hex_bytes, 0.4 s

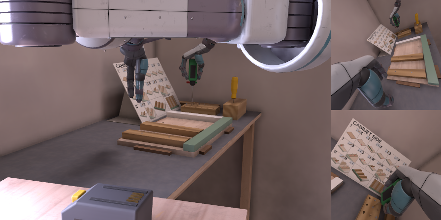R 131 223 1817, -1 100 4, -90 -3 44, 35, tips 7 27 152, 30 78 153, 9 87 155. L -87 195 1135, 0 100 0, 19 0 -98, 60, tips 21 -18 154, 29 -98 155, 6 -98 154. Base. Camera 1259, 0 21 98, 100 0 0

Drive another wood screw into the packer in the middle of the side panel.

7F8805882800800800D4280F8027FE800800800800800800800800800800800800803800800800800800800800800800800800800
